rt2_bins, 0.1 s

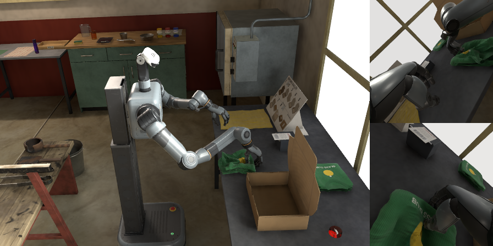R 643 -128 20, -20 2 -98, 98 0 -20, 28, tips 17 23 124, 26 70 124, 6 67 124, -15 69 121. L 495 127 147, 25 -1 -97, -90 38 -23, 30, tips 17 -24 124, 26 -70 124, 6 -70 124, -15 -70 121. Base. Camera 273 -1769 1210, 0 88 -48, 100 -2 -4

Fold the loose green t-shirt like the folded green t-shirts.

0 128 128 127 128 128 128 202 128 129 128 128 128 128 128 127 128 128 127 128 128 128 128 128 128 128 175 128 128 128 128 128 128 128 128 128 128 128 128 128 128 128
